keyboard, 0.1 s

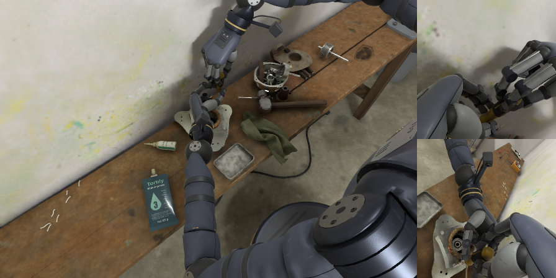R 15 590 573, -4 100 6, -71 1 -70, 15, tips 15 31 124, 24 61 126, 6 61 125, -10 43 56, -21 41 51. L 10 634 573, 67 7 74, 74 7 -67, 14, tips 15 -32 124, 24 -60 125, 6 -61 125, -10 -41 64, -21 -39 57. Base. Camera 783, -3 85 53, 100 3 0

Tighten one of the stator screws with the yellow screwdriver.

R> x1 thumb 0 -5 1 index 0 3 1 middle 0 3 0 L> x14 ring 0 0 -2
